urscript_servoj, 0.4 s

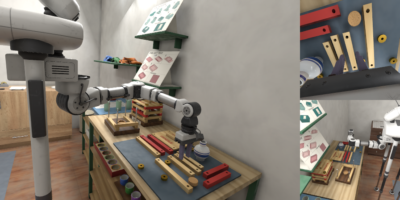R joints -18 95 94 101 86 86 7, 673 -272 85, 0 0 -100, -100 0 0, 34. Torso joints 644. Base. Camera 116 -753 490, 55 80 -21, 83 -55 9
servoj([-0.3201, 1.6570, 1.6328, 1.7689, 1.4999, 1.4945, 0.1293])
rq_move(177)
set_torso([0.644])
set_base([0.000, 0.000, 0.0000])

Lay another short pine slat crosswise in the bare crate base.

servoj([-0.3220, 1.6489, 1.6417, 1.7711, 1.5112, 1.4841, 0.1258])
set_base([0.000, 0.000, -0.0001])
